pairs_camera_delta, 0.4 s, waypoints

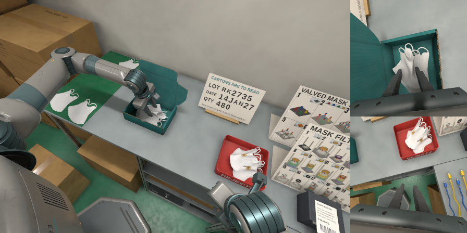R 143 281 540, -1 39 92, 68 68 -28, 31. L -123 -34 895, 14 43 89, -39 85 -35, 46. Base. Camera 750, 7 -60 -80

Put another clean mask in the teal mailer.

R: position x=+0 y=+0 z=+0 | L: position x=+2 y=-37 z=-59 rotation rx=-1.2 ry=-0.3 rz=+0.2 | base forward=+0 left=+0 turn_left=+0.0
